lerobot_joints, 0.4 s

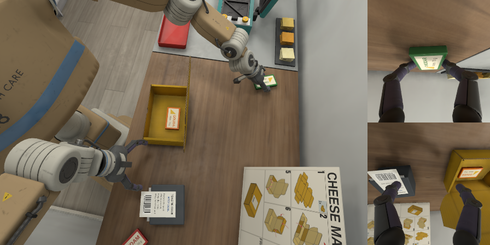R joints 90 -3 -101 105 -70 -22 80, 332 29 141, 25 25 -94, -45 88 12, 119, tips 0 -69 146, 0 68 146. L joints 56 42 -82 41 -25 -28 27, 549 597 15, 49 45 -75, -67 74 1, 51, tips 0 35 146, 0 -33 146. Torso joints 563. Base. Camera 490 48 724, -19 27 -94, 85 52 -2
{"right_j1.pos": 90.2, "right_j2.pos": -3.3, "right_j3.pos": -100.9, "right_j4.pos": 104.8, "right_j5.pos": -69.5, "right_j6.pos": -21.7, "right_j7.pos": 79.8, "right_grip.pos": 95, "right_thumb_x.pos": 0.0, "right_thumb_y.pos": -68.5, "right_thumb_z.pos": 146.3, "right_index_x.pos": 0.0, "right_index_y.pos": 67.5, "right_index_z.pos": 146.5, "left_j1.pos": 56.4, "left_j2.pos": 42.2, "left_j3.pos": -81.8, "left_j4.pos": 40.7, "left_j5.pos": -24.8, "left_j6.pos": -28.0, "left_j7.pos": 27.1, "left_grip.pos": 40, "left_thumb_x.pos": 0.0, "left_thumb_y.pos": 34.5, "left_thumb_z.pos": 145.9, "left_index_x.pos": 0.0, "left_index_y.pos": -32.8, "left_index_z.pos": 146.1, "t1.pos": 562.8, "forward.pos": 0.0, "left.pos": 0.0, "turn_left.pos": 0.0}

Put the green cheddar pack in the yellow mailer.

{"right_j1.pos": 90.2, "right_j2.pos": -3.3, "right_j3.pos": -100.9, "right_j4.pos": 105.0, "right_j5.pos": -69.6, "right_j6.pos": -21.7, "right_j7.pos": 80.0, "right_grip.pos": 94, "right_thumb_x.pos": 0.0, "right_thumb_y.pos": -68.4, "right_thumb_z.pos": 146.3, "right_index_x.pos": 0.0, "right_index_y.pos": 67.2, "right_index_z.pos": 146.5, "left_j1.pos": 56.6, "left_j2.pos": 52.8, "left_j3.pos": -79.7, "left_j4.pos": 60.8, "left_j5.pos": -30.5, "left_j6.pos": -36.6, "left_j7.pos": 32.3, "left_grip.pos": 28, "left_thumb_x.pos": 0.0, "left_thumb_y.pos": 25.8, "left_thumb_z.pos": 144.6, "left_index_x.pos": 0.0, "left_index_y.pos": -18.9, "left_index_z.pos": 144.0, "t1.pos": 562.9, "forward.pos": 0.1, "left.pos": 0.1, "turn_left.pos": 0.0}
